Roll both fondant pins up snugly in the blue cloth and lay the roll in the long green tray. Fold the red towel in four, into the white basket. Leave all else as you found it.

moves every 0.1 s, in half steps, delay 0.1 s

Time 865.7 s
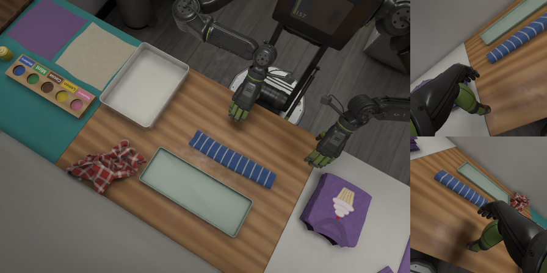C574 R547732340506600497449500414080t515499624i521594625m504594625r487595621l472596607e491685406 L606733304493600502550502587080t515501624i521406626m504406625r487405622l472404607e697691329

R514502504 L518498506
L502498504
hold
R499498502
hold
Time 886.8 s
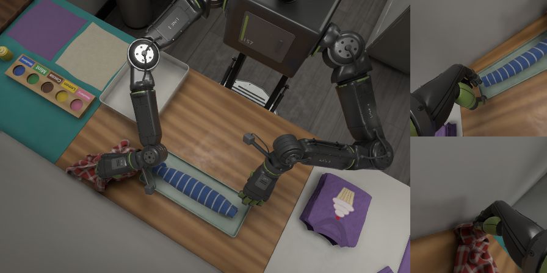C574 R423731277451586488415450485000t515548624i522554627m504549626r488547622l472549610e460674359 L540719268494600503550500586032t515477624i521430625m504429625r487429622l472427609e630692290

hold
hold
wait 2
R501492503499498497500 L501496503502500504500t500507500i500494500m500494500r500493500l500494500
R501484503 L502496504507502509500
R502476504499496495500 L504498505511502513500
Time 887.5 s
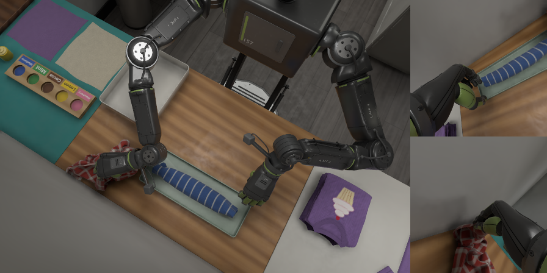C574 R423729277452587488414450485000t515548624i522554627m504549626r488547622l472549610e459673359 L540719268493600504550500586034t515478625i521429625m504428625r487428622l472426609e630692290

R504470505500494493500 L507498504514504520500t500502500i500498500
R504462505501492491500 L509498505518506525500
R506456506500490488500 L509498505519506527500
R506446506500488488500 L507498504520506528500
R509438505500486488500 L507498504520504528500
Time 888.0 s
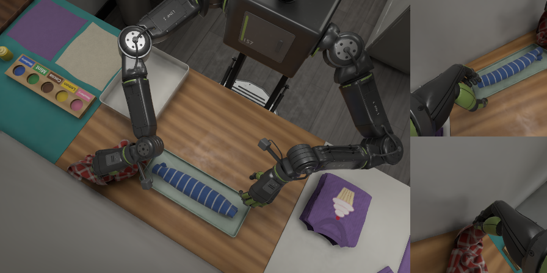C574 R424721278459590486412457479000t515548624i522554627m504549626r488547622l472549610e454667364 L541719270475595518554498584045t515483625i521424625m504423625r487423622l472421609e640693295

R510428506499484490500 L509500505520504528500
R512420507498484492500 L508500507521506527500
R514410508498484492500 L506500506520506526500
R515402506495482492500 L506500506519506527500
R517392507494482494500 L508502507520506528500
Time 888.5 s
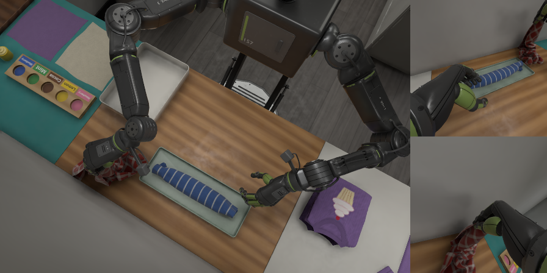C574 R428701278469593480413464467000t515548624i522555627m504549626r488547622l472549610e449655372 L542719271454580537559496581045t515483625i521424625m504423625r487423622l472421609e649694301

R518386508495480497500 L508500507520506528500
R520380509493480500500 L506500506520506528500
R520378509492482502500t507542473 L506502506521506527500
R522378511490482506500 L505502508521506527500
R522376511488482509500 L505502508519504527500
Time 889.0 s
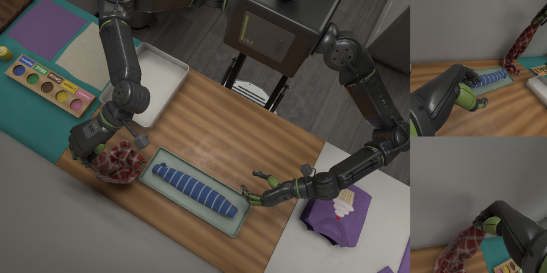C574 R433671280475592470419463455000t515548624i522555627m504550626r488547622l472549610e447643381 L543719273438557553564497577045t515483625i521424625m504423625r487423622l472421609e653698306

R523376512487484511500 L505502508518504525500e496532514
R526374511486484512500 L503500506517504522500e493530512
R530376513485484514500 L502500504513504517500
R534380513484484516500 L502498504507502511500
R538384513484484516500 L501500505503502506500
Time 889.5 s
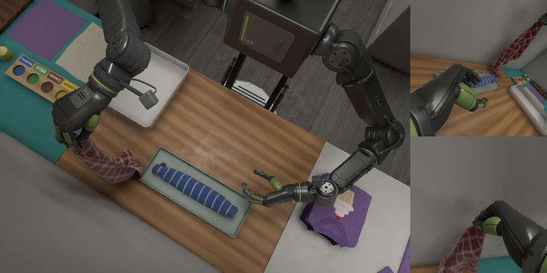C574 R440637281472585455431449448000t515549624i522555627m504550627r488547622l472549610e449632387 L544718274430534563567500574045t515483625i521424625m504423625r487423622l472421609e652706310

R543390514485484514500 L501498503
R548394517485484514500
R553396517485484514500
R559400519484484511500
R562406521484484511500
